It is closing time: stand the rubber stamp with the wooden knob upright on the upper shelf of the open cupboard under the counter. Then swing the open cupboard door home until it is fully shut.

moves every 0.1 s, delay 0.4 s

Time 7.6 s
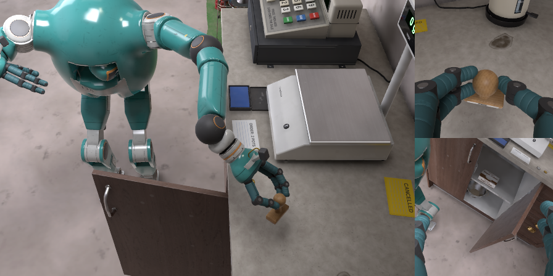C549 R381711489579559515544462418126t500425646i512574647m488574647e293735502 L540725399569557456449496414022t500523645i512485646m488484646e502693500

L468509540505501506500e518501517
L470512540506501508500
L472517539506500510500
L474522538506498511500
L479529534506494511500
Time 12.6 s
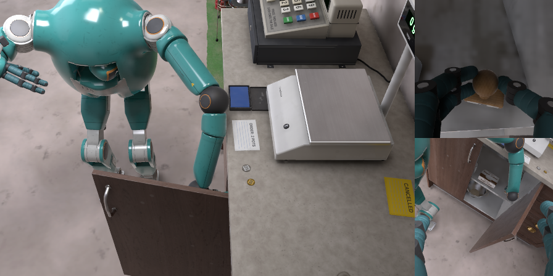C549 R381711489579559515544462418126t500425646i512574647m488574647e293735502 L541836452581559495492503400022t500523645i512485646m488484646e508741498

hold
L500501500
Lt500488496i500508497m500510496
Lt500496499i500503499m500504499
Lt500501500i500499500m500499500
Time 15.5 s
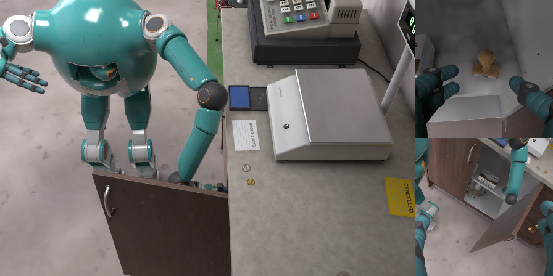C549 R381711489579559515544462418126t500425646i512574647m488574647e293735502 L522826454579561493490502401059t500539645i512462647m488463647e506734496

L483468504501500504500
L490478502500500502500
L495489500500500501500
hold
hold
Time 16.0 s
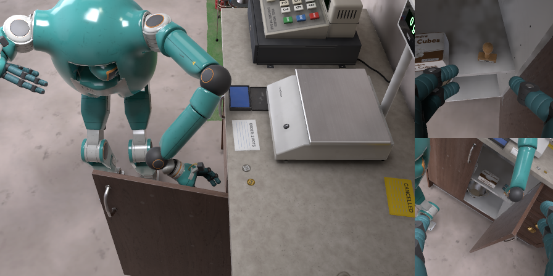C549 R381711489579559515544462418126t500425646i512574647m488574647e293735503 L504805458573568492487502401059t500539645i512462647m488463647e508719497

hold
R506504492502502502500t500504500i500496500m500496500 L499489502500500501500t500504500i500496500m500495500
R513508482503504503500t500512500i500488500m500488500 L497476504500500502500t500513500i500487500m500487500
R521512472505505504500 L495463505500500503500t500520500i500480500m500480500
R526516465507506506500t500510499i500490499m500490499 L494454505500501504500t500525500i500475500m500478500
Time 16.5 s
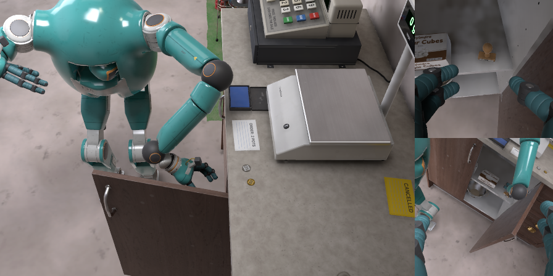C549 R381711489579559515544462418126t500425646i512574647m488574647e293735503 L503801459572569492487502401059t500539645i512462647m488463647e509715498

R528519461507508506500t500507499i500490499m500490499 L495448504500501505500t500525500i500475500m500475500e513471520
R528520460506508506500t500506500i500489500m500489500 L497446502500501505500t500516500e511473520
R528521460505508505500t500506500i500488500m500488500 L498445499501501505500t500507500m500490499e509476519
R528522460505508504500t500506500i500487500m500487500 L499446496501501505500t500503500
R528524461505508504500t500508500i500488500m500488500 L500446493501501504500t500501500
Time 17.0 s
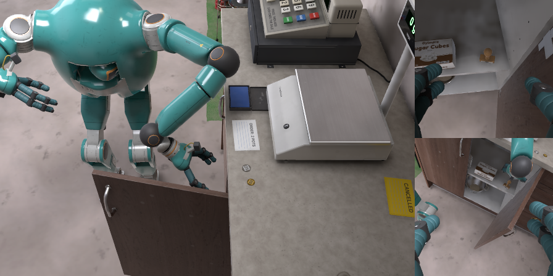C549 R390717475576564514539473412104t500439646i512560647m488560647e300733497 L500783461568572491485501401106t500563646i512439647m488440647e514707504

R528526461504507503500t500508500i500495500m500495500 L501447490500502504500
R527528462503506502500t500509500i500495500m500495500 L503449488500502504500
R526530464502505501500t500509500 L504453488501502504500
R526532466501504500500t500504500i500499500m500499500 L503464490501502503500e496488504
R525535467501504499500t500505500i500493500m500493500 L502476493
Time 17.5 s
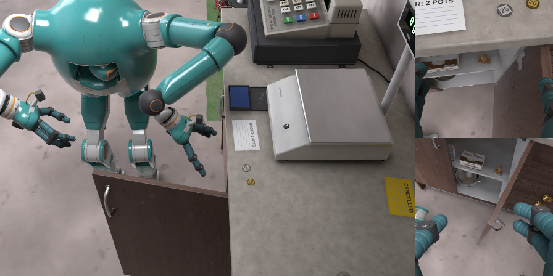C549 R406730454572569511528486405076t500449645i512542646m488542646e316732488 L500752459561578489483500402126t500575646i512426647m488426647e519694514

R525537469501503499500t500503500i500499500m500499500 L501488496500501500500
R525538471500502498500t500506500i500496500m500496500 L500496498
R526539474499502498500t500502500i500502500m500502500
R526540476499502498500
R526541481499501498500
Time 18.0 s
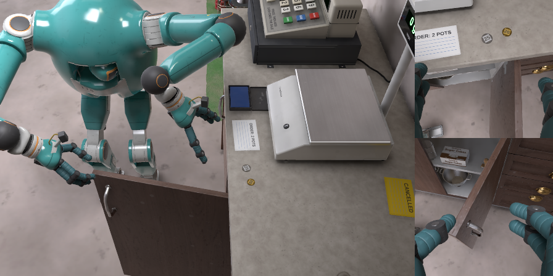C549 R420747434572569509521491403061t500458646i512537647m488537647e333736484 L501732454556582488479500402126t500575646i512426647m488426647e518688517

R526540488499501497500i500501500m500501500
R523533500
R518525510499501499500
R512514518
R508505523500499499500e477520502
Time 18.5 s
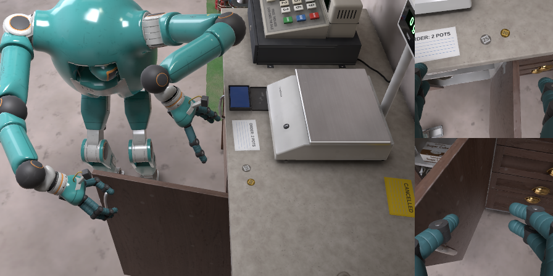C549 R434769422574566508519490402059t500461646i512538647m488538647e355738484 L501732453556582488479500402126t500575646i512426647m488426647e518688517

R505501528503496500500
R505501532507494502500
R508502537509492503500
R511501542510491503500
R515501546510491503500
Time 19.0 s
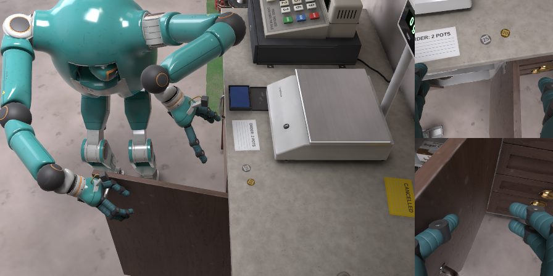C549 R442779430576565508519489402059t500462646i512538647m488538647e355747486 L501732453556582488479500402126t500575646i512426647m488426647e518688517

R518501546508491503500
R521502544507492503500t500498500
R524502543506494503500
R528502542504495502500t500499500e514504504
R530501540503496501500
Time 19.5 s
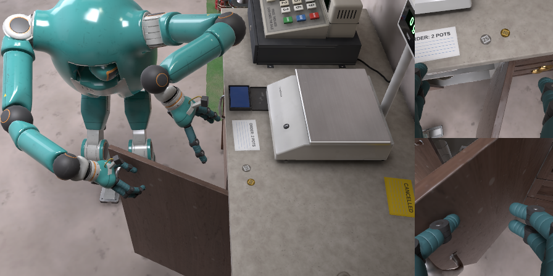C549 R448780453569566530534507406058t500462645i512538647m488538647e355752487 L501732453556582488479500402126t500575646i512426647m488426647e518688517

R533501537503497500500
R536502535
R538502533501499499500
R539501531500500498500
R541502528498502496500
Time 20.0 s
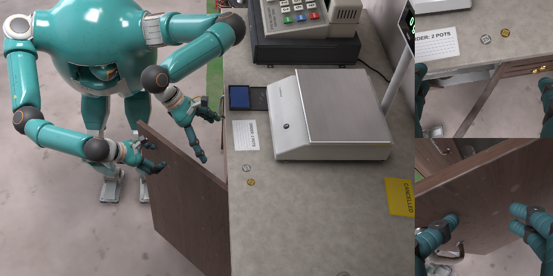C549 R462780476563565542543516411059t500461645i512538647m488538647e362755490 L501732454556582488479500402126t500575646i512426647m488426647e518688517

R542502525497504494500
R542502522496505494500
R540502517494505494500e521499512
R535501513494506494500e518498510
R531501510494506494500e515499510
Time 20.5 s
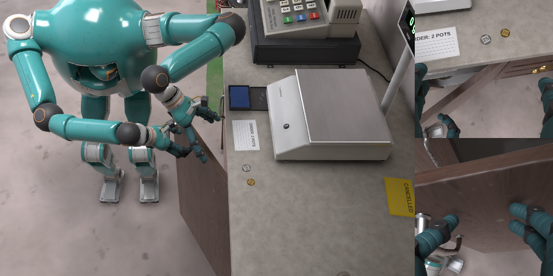C549 R484782493566563542543514411060t500461645i512538646m488538647e376757496 L501732453556582488479500402126t500575646i512426647m488426647e518688517

R527501508494506495500
R524501506494506496500
R521502504494505496500
R519501503495504497500
R516501502496504498500
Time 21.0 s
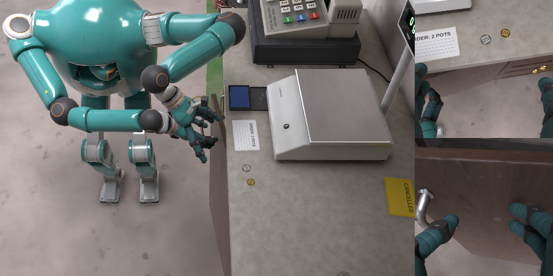C549 R505782501576559528535500406060t500461645i512538647m488538647e387757502 L501732453556582488479500402126t500575646i512426647m488426647e518687517

R513501502496504498500
R507501501
R502500500
hold
hold
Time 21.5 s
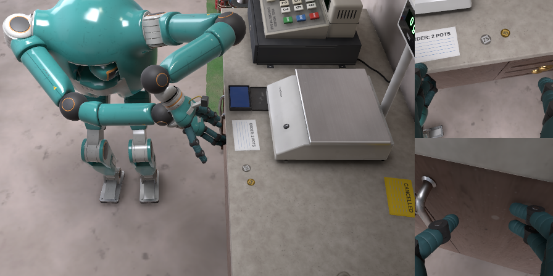C549 R515783502581557516526489404060t500461645i512538647m488538647e394756507 L501732454556582488479500402126t500575646i512426647m488426647e518687517

R492498501t500496500i500504500m500504500
R483496500t500487500i500513500m500513500
R473495499t500480500i500520500m500521500 L500500500
R467493500t500477500i500525500m500525500
R465493500500500500500t500475500i500525500m500525500e466507482
R468493500t500484500
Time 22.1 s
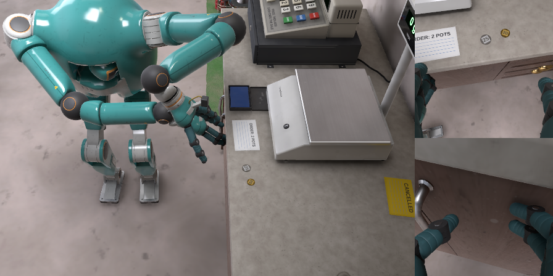C549 R515783503582556514525488404061t500460645i512539647m488538647e394757507 L501732454556582488479500402126t500575646i512426647m488426647e518687517

R475495500
R483496500t500497500
R492498500
R498499500
hold
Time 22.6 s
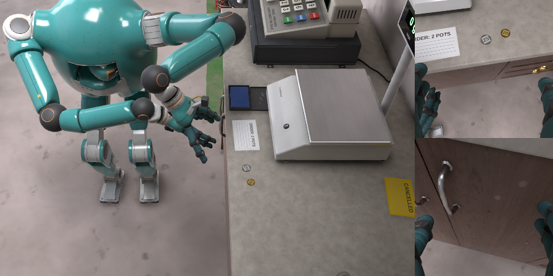C549 R498779502582556513524487404126t500427646i512572647m488572647e377761498 L501732454556582488479500402126t500575646i512426647m488426647e518688517

hold
hold
hold
hold
hold
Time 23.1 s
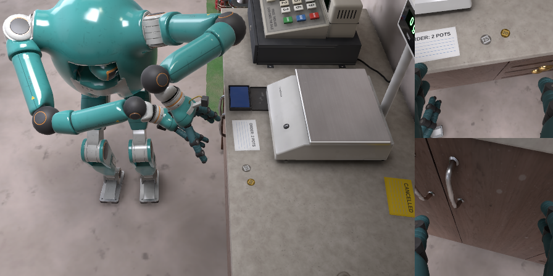C549 R494778503582556514525488404126t500424646i512574647m488574647e373762497 L501732454556582488479500402126t500575646i512426647m488426647e518688517

hold
hold
hold
hold
hold
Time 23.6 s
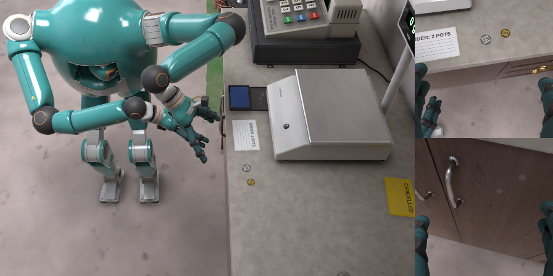C549 R494778502582556514525488404126t500424646i512574647m488574647e373762497 L501732454556582488479500402126t500575646i512426647m488426647e518688517

done
